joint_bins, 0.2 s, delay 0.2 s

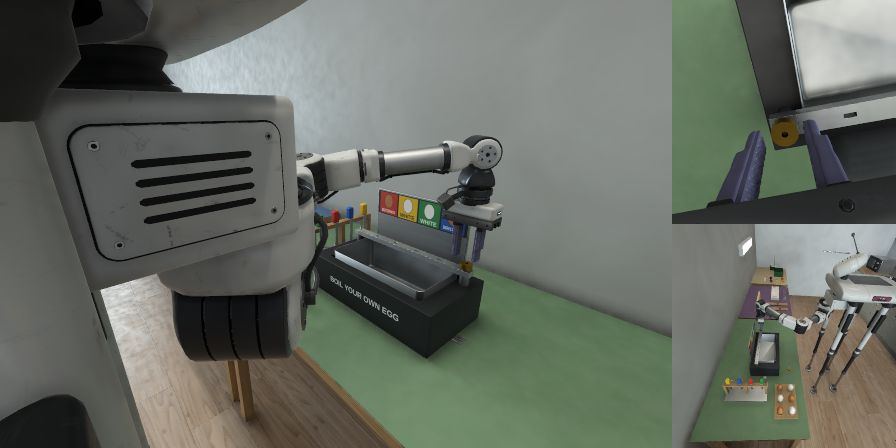R joints -51 96 83 92 83 96 138, 782 48 973, 0 0 -100, -1 100 0, 35. Torso joints 629. Base. Camera 137 -251 1275, 61 72 -33, 76 -65 -1

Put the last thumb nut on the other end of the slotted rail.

110 128 127 158 123 125 75 101 128 128 128 128
